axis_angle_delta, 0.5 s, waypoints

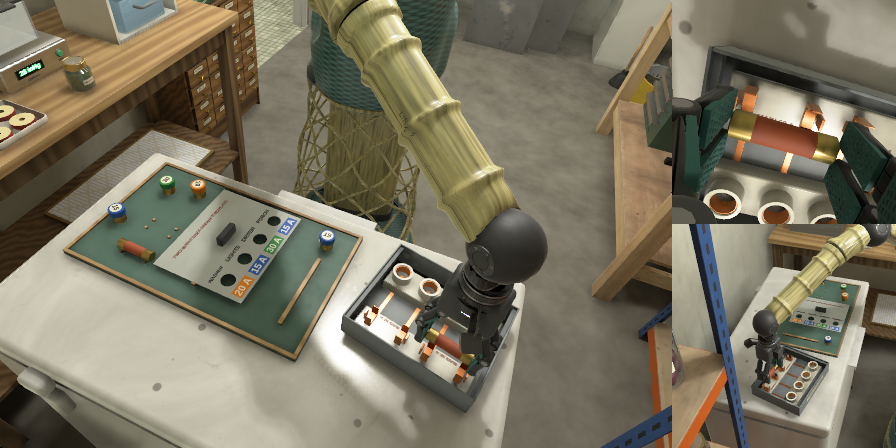R 841 285 93, -1 0 -100, -36 -93 1, 75. Base. Camera 1206 153 694, -67 -12 -73, -24 97 7

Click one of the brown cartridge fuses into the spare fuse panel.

position: 0.2 0.3 -1.0; rotation: 0.42 -0.90 0.12 0.4; gripper: 5.6
base: 0.0 0.0 0.0
